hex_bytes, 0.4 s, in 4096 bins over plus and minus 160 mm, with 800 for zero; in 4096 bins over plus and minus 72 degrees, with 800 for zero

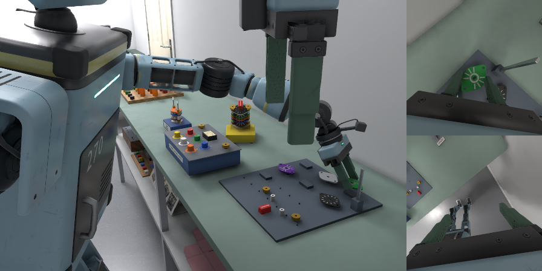R 78 106 326, 0 100 0, -2 0 -100, 110. L 391 493 842, 40 86 -31, -60 -1 -80, 49. Base. Camera 547, -2 37 93, 100 4 0

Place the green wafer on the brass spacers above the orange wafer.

80080080080080080000084B805785800800800966800800800
